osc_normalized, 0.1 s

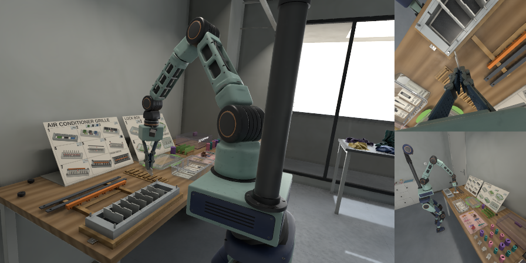R 474 -149 870, 1 0 -100, 52 85 1, 2. Base. Camera -138 610 1211, 44 -88 -17, -88 -46 8

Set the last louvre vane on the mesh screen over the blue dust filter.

[-0.127, 0.059, 0.001, -0.001, -0.002, 0.174, 1.00, 0.000, 0.000, 0.000]
